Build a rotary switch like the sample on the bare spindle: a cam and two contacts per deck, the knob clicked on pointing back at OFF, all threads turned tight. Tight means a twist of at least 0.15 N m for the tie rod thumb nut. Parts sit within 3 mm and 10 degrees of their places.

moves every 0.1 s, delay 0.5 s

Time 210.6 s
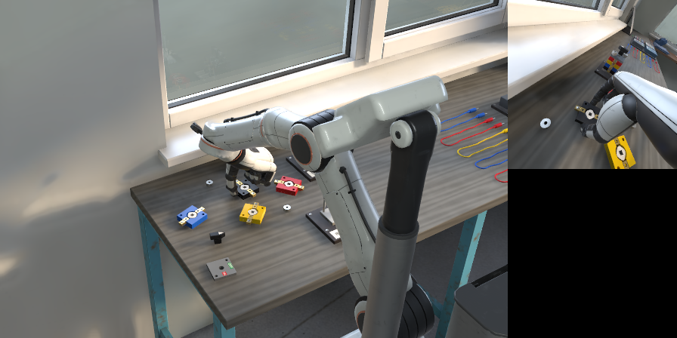C535 R490773614488598515577499563032t522529676i521603678m509562592r486558582l469559574e528664504

R539468481500475500500
R537473482499476500500
R533478484499479500500
R528482487499482500500
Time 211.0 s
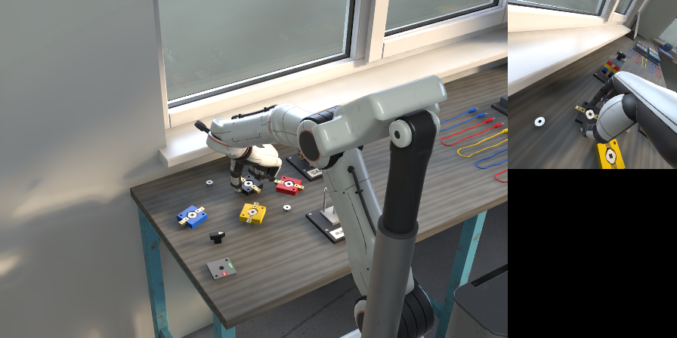C535 R494767612487598515571499571033t522529676i521603678m509564589r486560580l469559572e534658499

R524484489500485500500
R521486490500487500500
R520486490499487500500
R520487490499487500500
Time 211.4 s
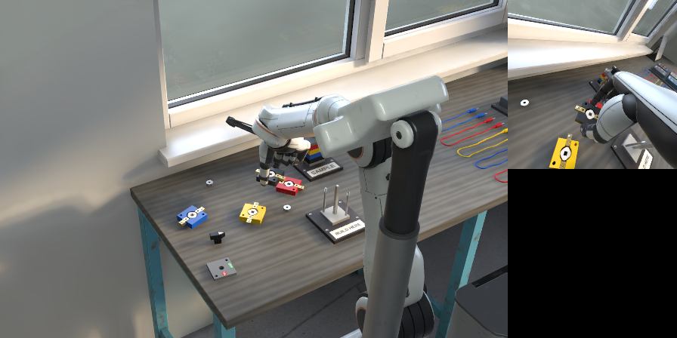C535 R510753604483598509541498591033t522529676i521603678m509564589r486560579l469559572e550646482

R520489491500488500500
R519491491500488501500
R520491490499487501500
R520491490499486500500
